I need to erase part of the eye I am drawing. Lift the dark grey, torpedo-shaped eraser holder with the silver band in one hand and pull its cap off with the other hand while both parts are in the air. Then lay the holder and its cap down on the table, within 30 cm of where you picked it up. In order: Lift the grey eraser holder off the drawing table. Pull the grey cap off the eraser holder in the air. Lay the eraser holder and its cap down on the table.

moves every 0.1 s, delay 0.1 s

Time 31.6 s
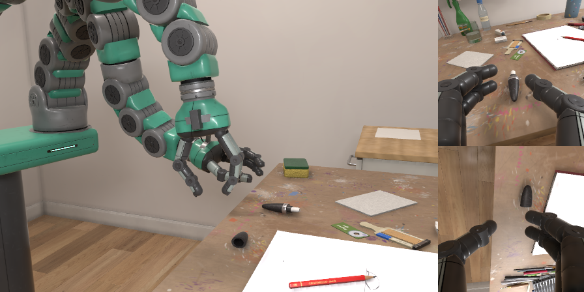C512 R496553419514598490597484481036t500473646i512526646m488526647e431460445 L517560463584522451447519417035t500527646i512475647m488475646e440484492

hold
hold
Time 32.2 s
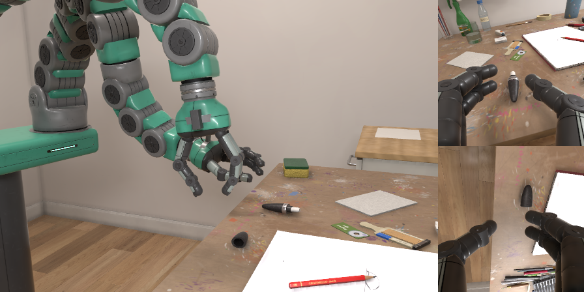C512 R497553419514599490597485481036t500473646i512526646m488526647e432460445 L517560462584522451447519417035t500527646i512475647m488475646e440484492

hold
hold
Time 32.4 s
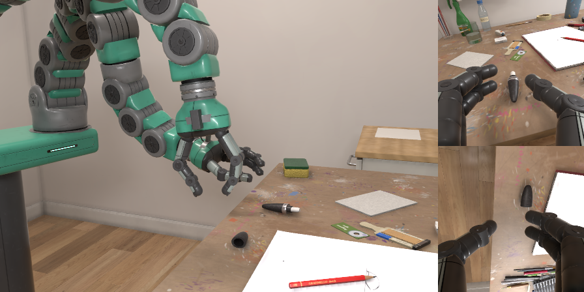C512 R497553419513599490597485481036t500473646i512526646m488526647e432460445 L517560462584522451447519417035t500527646i512475647m488475646e440484492

done
